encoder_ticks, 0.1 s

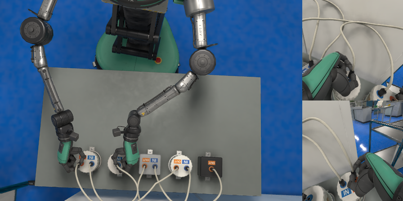R joints 81 22 -89 53 51 -27 97, 761 -74 144, 34 62 -70, 88 -47 1, 3, tips 17 34 106, 18 58 108, 7 45 62, -10 43 56, -22 42 51. L joints 82 23 -97 68 14 -44 148, 741 64 146, 59 -54 -60, -71 -70 -8, 2, tips 18 -34 106, 18 -58 108, 7 -46 62, -10 -44 56, -22 -42 51. Torso joints 282. Base. Camera 657 169 1474, -15 -1 -99, -19 98 2
2972,2294,1033,2649,2627,1737,3148,3,17,34,106,18,58,108,7,45,62,-10,43,56,-22,42,51,2979,2314,944,2821,2207,1552,3730,2,18,-34,106,18,-58,108,7,-46,62,-10,-44,56,-22,-42,51,282,0,0,2048

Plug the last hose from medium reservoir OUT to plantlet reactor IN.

2973,2290,1032,2642,2641,1734,3136,0,18,44,101,20,48,102,7,45,62,-10,43,56,-21,42,51,2973,2316,947,2822,2183,1556,3748,0,18,-44,102,20,-48,102,7,-45,62,-10,-43,55,-22,-42,51,282,0,0,2048
